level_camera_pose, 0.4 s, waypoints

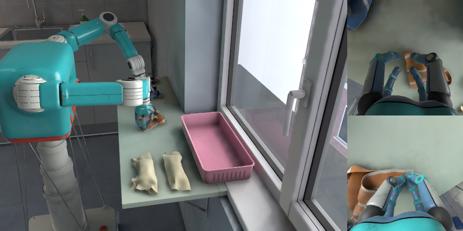R -144 752 1312, -1 100 -1, -100 -1 0, 0, tips 0 -2 123, 7 0 124, 0 11 124, -7 0 119. L -153 721 1542, 19 98 3, 95 -19 26, 35, tips 0 24 123, 24 0 123, 0 -24 123, -24 0 123. Base. Camera 768, 0 47 88, 100 1 0
R464688578499600499400499500000t500500500i500500500m500500500r500500500 L462680636519598503595481526035t500500500i500500500m500500500r500500500 B500500500

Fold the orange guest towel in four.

R464686577499600502400499500000t500522482i467500473m500464472r521500483 L461673633519598503595481526035i500500499r499500501
